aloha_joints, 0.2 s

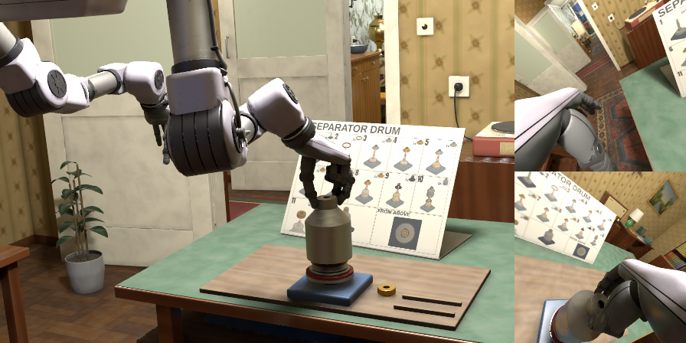R joints -24 8 114 -25 -69 59, 315 -383 198, -1 -1 -100, 64 -77 0, 32, tips 15 22 124, 22 68 126, 5 69 125, -12 43 56, -28 40 50. L joints 29 -14 63 163 56 -172, 635 25 224, 0 0 -100, -100 0 0, 96, tips 15 12 123, 26 -105 124, 5 -106 125, -16 -106 122, -40 -102 103. Torso joints 672. Base. Camera -1055 -567 575, 95 22 -22, 21 -98 -6
[0.510, -0.239, 1.101, 2.854, 0.980, -3.009, 1.00, 0.015, 0.012, 0.123, 0.026, -0.105, 0.124, 0.005, -0.106, 0.125, -0.016, -0.106, 0.122, -0.040, -0.102, 0.103, -0.424, 0.136, 1.994, -0.432, -1.212, 1.035, 0.33, 0.015, 0.022, 0.124, 0.022, 0.068, 0.126, 0.005, 0.069, 0.125, -0.012, 0.043, 0.056, -0.028, 0.040, 0.050, 0.672, 0.000, 0.000, 0.000]

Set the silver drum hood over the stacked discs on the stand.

[0.510, -0.239, 1.100, 2.854, 0.980, -3.009, 1.00, 0.015, 0.012, 0.123, 0.026, -0.105, 0.124, 0.005, -0.106, 0.125, -0.016, -0.106, 0.122, -0.040, -0.102, 0.103, -0.424, 0.134, 1.984, -0.435, -1.202, 1.040, 0.18, 0.017, 0.045, 0.119, 0.021, 0.054, 0.122, 0.005, 0.058, 0.122, -0.012, 0.043, 0.056, -0.027, 0.040, 0.051, 0.672, 0.000, 0.000, 0.000]
